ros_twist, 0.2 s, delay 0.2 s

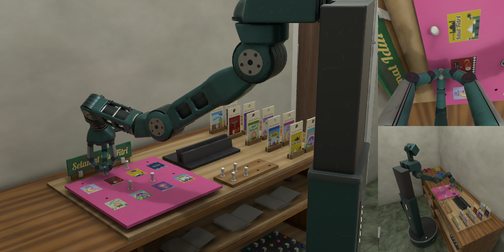R 651 -132 68, 0 -1 -100, -46 89 -1, 5, tips 0 -11 151, 10 6 151, -9 5 151. Base. Camera -239 1091 676, 40 -86 -30, -91 -41 -4

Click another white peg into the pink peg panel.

twist: {linear: {x: -0.002, y: -0.002, z: 0.031}, angular: {x: 0.00, y: 0.00, z: 0.00}}
gripper: {position: 0.014}
thumb: {thumb_x: 0.000, thumb_y: 0.000, thumb_z: 0.000}
index: {index_x: 0.000, index_y: 0.000, index_z: 0.000}
middle: {middle_x: 0.000, middle_y: 0.000, middle_z: 0.000}
cmd_vel: {linear: {x: 0.000, y: 0.000}, angular: {z: 0.00}}
